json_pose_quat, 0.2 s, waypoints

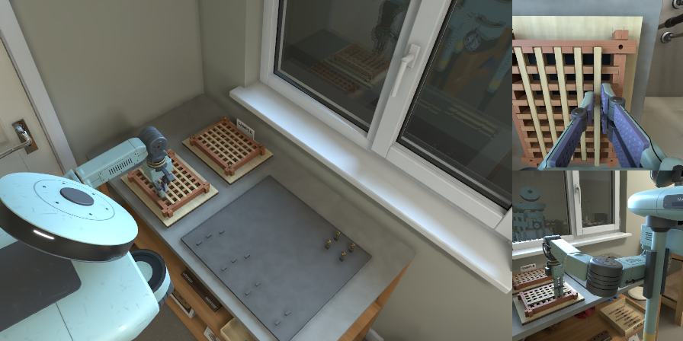R 461 403 65, 0 2 -100, -99 -14 0, 9. Base. Camera 141 -542 1250, 41 52 -75, 81 -58 4
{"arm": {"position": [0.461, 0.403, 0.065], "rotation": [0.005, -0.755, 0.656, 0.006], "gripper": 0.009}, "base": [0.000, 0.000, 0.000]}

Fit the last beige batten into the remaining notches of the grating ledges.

{"arm": {"position": [0.461, 0.403, 0.063], "rotation": [0.000, -0.755, 0.656, 0.000], "gripper": 0.000}}
